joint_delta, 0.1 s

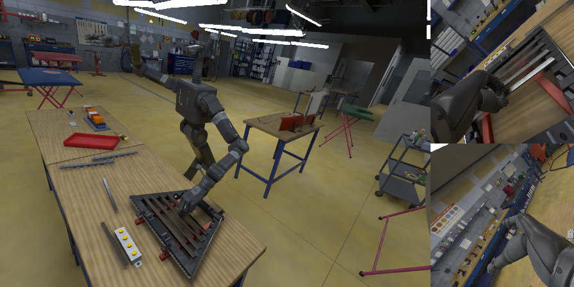R joints 106 48 -59 104 -142 84 -42, 553 -241 1531, 87 47 -11, 47 -88 -1, 96, tips 15 -12 123, 21 106 124, 4 106 125, -13 107 122, -28 104 102. L joints -22 52 34 82 75 -51 -29, 345 634 902, 13 0 -99, -99 -8 -12, 11, tips 15 -37 125, 22 -64 126, 3 -62 126, -10 -40 66, -21 -39 60. Torso joints 392. Base. Camera 716 1221 1587, -57 -71 -43, -81 56 15

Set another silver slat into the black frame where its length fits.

L502498496497499503498489t499491497i500503499m500505498r499500500l501500500 B500500500
